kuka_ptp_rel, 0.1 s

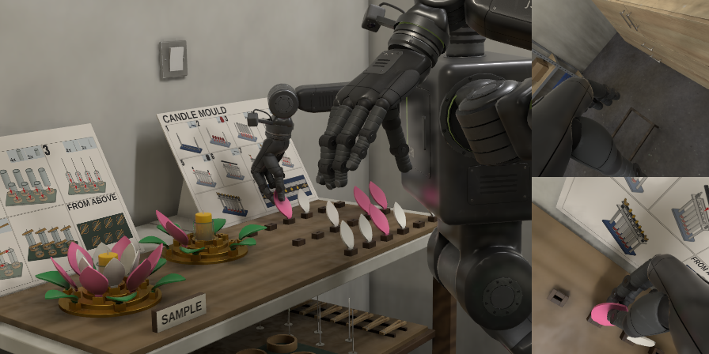R joints 106 108 -108 104 77 -79 42, 254 -573 70, -31 31 -90, 65 -63 -44, 0, tips 15 37 125, 24 53 126, 7 53 126, -10 40 66, -22 40 59. L joints 66 119 -28 137 97 -86 56, 242 423 317, 0 0 -100, -87 -50 0, 96, tips 15 12 123, 21 -106 124, 4 -106 125, -13 -107 122, -28 -104 102. Torso joints 316. Base. Camera 436 1410 504, -8 -98 -19, -100 8 -3

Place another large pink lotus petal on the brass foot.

R: PTP_REL {A1 0.05, A2 0.03, A3 0.50, A4 0.07, A5 0.12, A6 -0.54, A7 -0.07}
R: GRIP(0.5)
R: SET_thumb({thumb_x 0.5, thumb_y 3.8, thumb_z -1.4})
R: SET_index({index_x -0.4, index_y -1.6, index_z -0.5})
R: SET_middle({middle_x -0.4, middle_y -1.9, middle_z -0.9})
R: SET_ring({ring_x 0.0, ring_y 0.0, ring_z -1.5})
R: SET_little({little_x 0.4, little_y 0.0, little_z -1.0})
